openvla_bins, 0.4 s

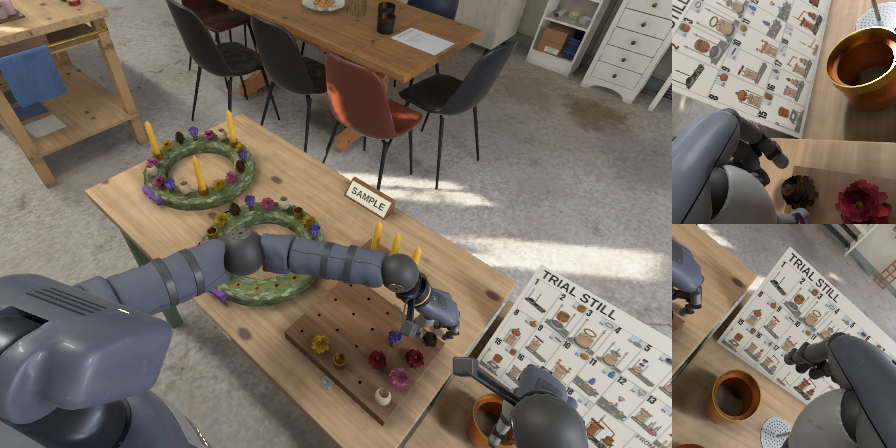R 273 286 640, -4 68 73, 65 -54 53, 96, tips 15 -12 123, 21 106 124, 4 106 125, -13 107 122, -28 104 102. L 213 244 907, -4 68 74, -100 -9 2, 25, tips 15 -19 124, 15 -75 125, 7 -43 74, -10 -40 66, -22 -39 59. Base. Camera 869, 4 -68 -73

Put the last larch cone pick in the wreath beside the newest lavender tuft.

128 128 128 128 128 128 255 128 128 128 128 128 128 128 128 128 128 128 128 128 128 128 128 135 135 128 128 128 55 128 129 128 128 128 128 128 128 129 128 127 128 128 128 128 128 128 128
